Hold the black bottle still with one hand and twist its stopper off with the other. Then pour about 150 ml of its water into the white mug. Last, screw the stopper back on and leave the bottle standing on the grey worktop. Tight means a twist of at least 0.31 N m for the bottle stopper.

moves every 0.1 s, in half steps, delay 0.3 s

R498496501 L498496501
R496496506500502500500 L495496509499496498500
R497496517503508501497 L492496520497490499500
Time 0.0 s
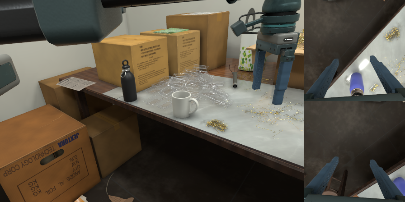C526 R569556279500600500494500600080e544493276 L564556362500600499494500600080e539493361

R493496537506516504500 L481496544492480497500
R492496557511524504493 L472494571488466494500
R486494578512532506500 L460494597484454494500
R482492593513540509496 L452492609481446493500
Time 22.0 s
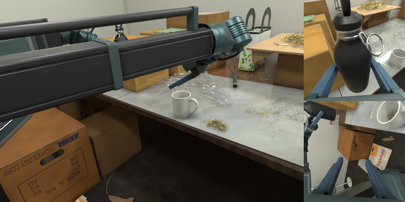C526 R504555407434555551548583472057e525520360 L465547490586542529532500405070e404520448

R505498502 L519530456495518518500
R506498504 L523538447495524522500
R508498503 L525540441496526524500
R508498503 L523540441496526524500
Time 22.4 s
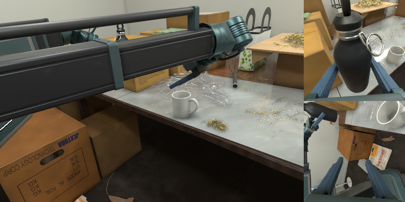C526 R505555407434555551548583472057e526520361 L467551486585548523526500404070e407520448

R508498503 L523538441497526526500
R509496505 L523536442499526527500
R509496505 L522534443501526526500
R508498503500500500500 L522532443501526526500
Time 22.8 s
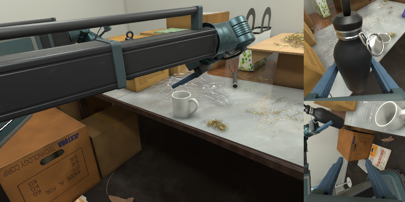C526 R507555408434555551548583472057e528520362 L473560474577563505507500400070e416520447

R508498503 L522530443503526525500
R509498505 L521528446505526524500
R509498505502500499500 L521526446505526524500
R508498503 L521524446506526526500
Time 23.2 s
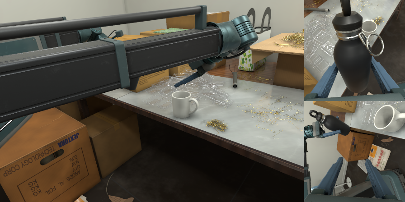C526 R510555410434556551548583471057e530520364 L478569462563577492488500401070e428520444

R508496503 L521522446508526525500
R509496505500500500500 L521520446509526523500
R509498505 L520516448510526522500
R506498504 L521514450510524522500
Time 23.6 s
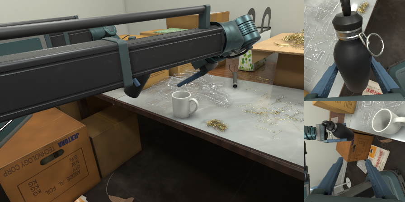C526 R512556411435556551549582472057e533520365 L483576450545588485468500405070e442520438

R506496504 L521512450512524521500
R506496504 L519508456511522519500
R505496502 L513504463510518515500
R503498501 L509502473507514510500
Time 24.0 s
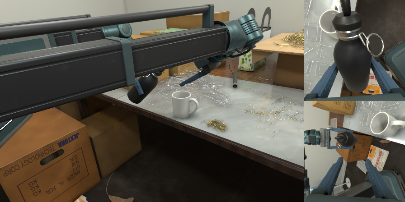C526 R514556412435557550549582471057e535520366 L488580439526595485451500413070e456520429

R502498499 L505498482505508506500
L502496490502504504500
L500494496501502502500
hold
